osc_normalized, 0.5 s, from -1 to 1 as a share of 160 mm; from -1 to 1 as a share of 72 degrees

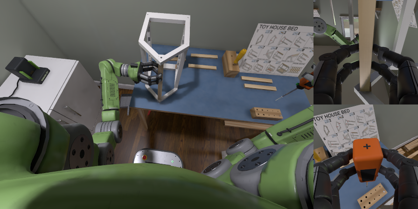R 497 -597 334, 76 -46 -46, -51 -86 1, 35, tips 19 -24 144, 18 27 146, -18 28 146, -18 -22 144. L 483 42 254, -2 -100 0, 100 -2 0, 15, tips 19 15 144, 18 -16 146, -18 -16 146, -18 15 144. Base. Camera 95 6 727, 43 6 -90, 13 -99 0

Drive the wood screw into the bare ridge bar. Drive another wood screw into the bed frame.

[0.249, 0.690, 0.469, -0.003, 0.002, 0.030, 0.68, 0.000, 0.000, 0.000, 0.000, 0.000, 0.000, 0.000, 0.000, 0.000, 0.000, 0.000, 0.000, 0.000, 0.000, 0.000, 0.000, 0.000, 0.000, 1.00, 0.000, 0.000, 0.000, 0.000, 0.000, 0.000, 0.000, 0.000, 0.000, 0.000, 0.000, 0.000, 0.000, 0.000, 0.000]
